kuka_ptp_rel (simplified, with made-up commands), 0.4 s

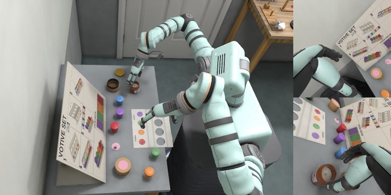R joints 13 91 14 129 121 -71 12, 433 -285 891, 0 0 -100, 65 76 0, 57, tips 12 4 105, 17 74 105, 3 74 105. L joints 149 71 -73 107 149 -126 115, 434 129 1194, 0 0 -100, -100 0 0, 81, tips 13 10 103, 18 -89 104, 3 -90 105. Torso joints 125. Camera 610 512 1881, -18 -56 -81, -98 14 12

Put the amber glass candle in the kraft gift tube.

R: PTP_REL {A1 -1.18, A2 -2.68, A3 -3.28, A4 0.79, A5 -5.23, A6 2.17, A7 -1.20}
R: GRIP(56.5)
